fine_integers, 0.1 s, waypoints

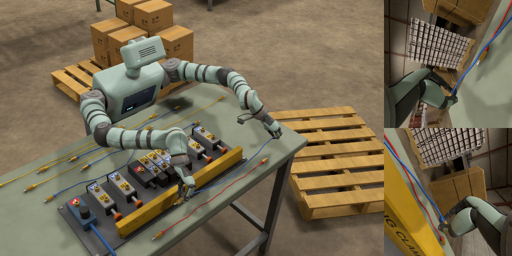R 790 -258 70, 8 -45 -89, 100 0 9, 4, tips 13 28 104, 13 51 105, 5 37 57. L 791 253 69, 8 45 -89, -100 0 -10, 3, tips 13 -27 104, 14 -50 105, 5 -37 58. Base. Camera 1405 -785 1036, -57 53 -63, 67 75 2
79036,-25845,7030,19482,19043,-3735,352,1313,2787,10412,1329,5072,10534,516,3725,5734,79065,25308,6917,-19467,19010,3673,302,1297,-2744,10410,1389,-4956,10501,525,-3656,5797,0,0,0

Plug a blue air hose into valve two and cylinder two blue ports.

65147,-23550,13459,19470,18975,-3626,0,1405,4133,9960,1552,3781,10033,520,3731,5390,65256,23160,13277,-19462,18940,3570,0,1416,-4247,9898,1534,-3610,10005,529,-3659,5373,75,91,2
